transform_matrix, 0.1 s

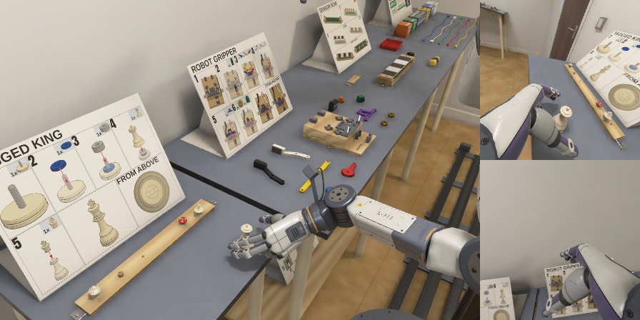R 576 -46 492, 39 65 -66, 91 -39 15, 96, tips 15 -12 123, 21 106 124, 4 106 125, -13 107 122, -28 104 102. L 424 337 45, 82 -1 -57, -1 -100 0, 96, tips 15 12 123, 24 -106 124, 6 -106 126, -10 -41 64, -22 -40 58. Camera 81 928 719, 44 -69 -57, -83 -56 3
right matrix: 0.162 0.907 0.389 0.576 0.654 -0.394 0.646 -0.046 0.739 0.150 -0.657 0.492; gripper: 0.096; thumb: 0.015 -0.012 0.123; index: 0.021 0.106 0.124; middle: 0.004 0.106 0.125; ring: -0.013 0.107 0.122; little: -0.028 0.104 0.102
left matrix: 0.571 -0.014 0.821 0.424 -0.007 -1.000 -0.012 0.337 0.821 0.001 -0.571 0.045; gripper: 0.096; thumb: 0.015 0.012 0.123; index: 0.024 -0.106 0.124; middle: 0.006 -0.106 0.126; ring: -0.010 -0.041 0.064; little: -0.022 -0.040 0.058

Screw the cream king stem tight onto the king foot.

right matrix: 0.162 0.907 0.389 0.576 0.654 -0.393 0.646 -0.046 0.739 0.150 -0.657 0.492
left matrix: 0.598 -0.001 0.802 0.424 0.011 -1.000 -0.009 0.337 0.802 0.014 -0.598 0.046; gripper: 0.076; thumb: 0.015 -0.005 0.124; index: 0.024 -0.094 0.125; middle: 0.006 -0.094 0.125; ring: -0.010 -0.041 0.066; little: -0.021 -0.039 0.059
